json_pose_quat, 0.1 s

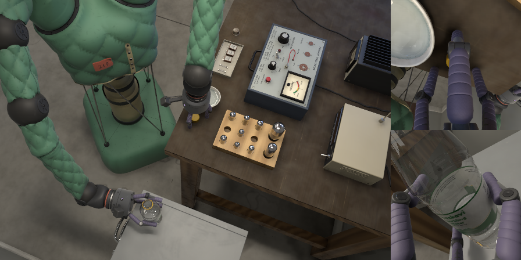R 676 -48 705, 58 82 -6, 82 -58 0, 81. L 466 171 836, 0 0 -100, 98 17 0, 64. Camera 924 -60 1817, -38 19 -90, 40 92 3
{"right": {"position": [0.676, -0.048, 0.705], "rotation": [0.315, -0.646, -0.335, -0.609], "gripper": 0.081}, "left": {"position": [0.466, 0.171, 0.836], "rotation": [0.000, -0.643, -0.766, 0.001], "gripper": 0.064}}

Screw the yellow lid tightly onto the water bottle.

{"right": {"position": [0.676, -0.048, 0.703], "rotation": [0.318, -0.645, -0.337, -0.608], "gripper": 0.072}, "left": {"position": [0.466, 0.170, 0.834]}}
